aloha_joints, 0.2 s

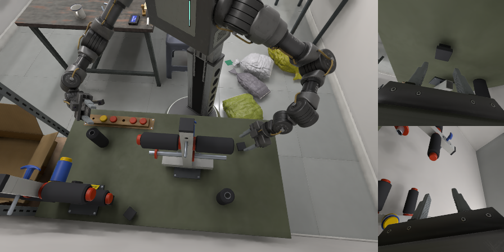R joints 48 15 -47 54 -41 59 74, 622 -8 293, 4 92 39, -73 -24 64, 52. L joints -51 47 42 114 -67 -5 34, 232 507 76, 37 -34 -86, 66 75 -1, 62. Torso joints 836. Base. Camera 651 505 884, -35 -29 -89, -64 77 0
[-0.886, 0.827, 0.740, 1.983, -1.173, -0.089, 0.591, 0.56, 0.843, 0.261, -0.821, 0.940, -0.708, 1.027, 1.290, 0.48, 0.836, 0.000, 0.000, 0.000]

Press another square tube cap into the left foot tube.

[-0.886, 0.826, 0.741, 1.984, -1.173, -0.088, 0.593, 0.56, 0.843, 0.261, -0.821, 0.939, -0.708, 1.028, 1.290, 0.48, 0.836, 0.000, 0.000, 0.000]
